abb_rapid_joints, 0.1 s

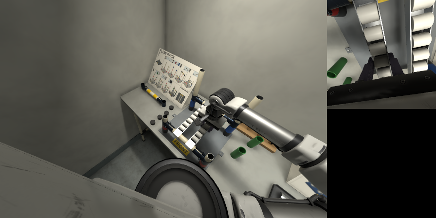R joints 84 98 -88 134 -89 85 -99, 588 -106 118, 8 -5 -100, 50 87 0, 36. Torso joints 683. Base. Camera 243 22 620, 61 19 -77, 29 -96 0
MoveAbsJ [83.6,97.6,-88.3,134.4,-88.8,85.1,-99.1], vmax, fine, tool0;
g_MoveTo 35.5;
Set_torso [683.3];
Set_base [0.0,0.0,0.0];

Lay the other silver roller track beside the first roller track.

g_MoveTo 57.5;
Set_base [-0.2,-0.2,0.0];
